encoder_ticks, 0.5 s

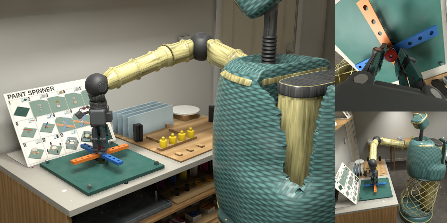R joints 104 1 78 95 103 78 -140, 604 277 94, 0 -1 -100, 78 -62 0, 31. Torso joints 614. Base. Camera -879 1062 731, 77 -57 -29, -60 -80 -1
3232,2057,2937,3126,3224,2935,450,31,614,0,0,2048

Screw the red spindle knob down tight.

3239,2055,2929,3125,3234,2926,571,20,614,0,0,2048
